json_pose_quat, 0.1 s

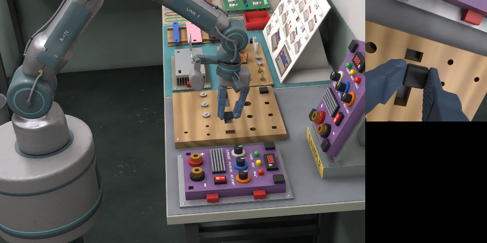R 541 -148 880, -13 4 -99, -95 28 14, 27. Base. Camera 1 -1546 1827, 24 81 -54, 94 -33 -7
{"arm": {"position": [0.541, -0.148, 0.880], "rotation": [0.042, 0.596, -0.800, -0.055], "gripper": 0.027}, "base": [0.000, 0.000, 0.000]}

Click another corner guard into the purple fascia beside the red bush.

{"arm": {"position": [0.494, -0.174, 0.882], "rotation": [0.047, 0.596, -0.800, -0.056], "gripper": 0.016}}
